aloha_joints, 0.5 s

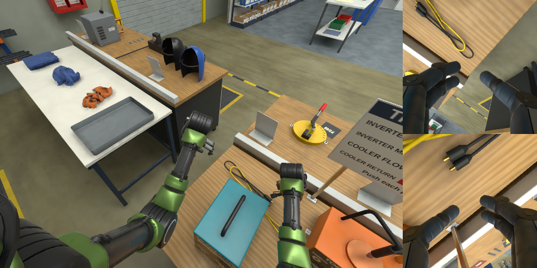R joints 5 9 92 -22 -110 -30, 555 -306 146, 42 -8 -90, 83 43 35, 28, tips 0 -23 145, 12 22 146, -12 23 147. L joints -14 23 97 -23 -109 -86, 621 81 299, 21 -36 -91, 13 93 -34, 27, tips 0 23 146, 12 -21 146, -12 -22 147. Torso joints 834. Base. Camera 113 12 978, 66 11 -74, 17 -99 0
[-0.251, 0.403, 1.701, -0.404, -1.900, -1.498, 0.21, 0.000, 0.023, 0.146, 0.012, -0.021, 0.146, -0.012, -0.022, 0.147, 0.083, 0.150, 1.598, -0.389, -1.914, -0.526, 0.23, 0.000, -0.023, 0.145, 0.012, 0.022, 0.146, -0.012, 0.023, 0.147, 0.834, 0.000, 0.000, 0.000]

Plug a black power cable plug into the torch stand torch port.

[-0.231, 0.394, 1.736, -0.391, -1.896, -1.536, 0.21, 0.000, 0.023, 0.146, 0.012, -0.021, 0.146, -0.012, -0.021, 0.146, -0.037, 0.261, 1.328, -0.160, -1.921, 0.317, 0.22, 0.000, -0.023, 0.146, 0.012, 0.022, 0.146, -0.012, 0.022, 0.146, 0.834, 0.000, 0.000, 0.000]
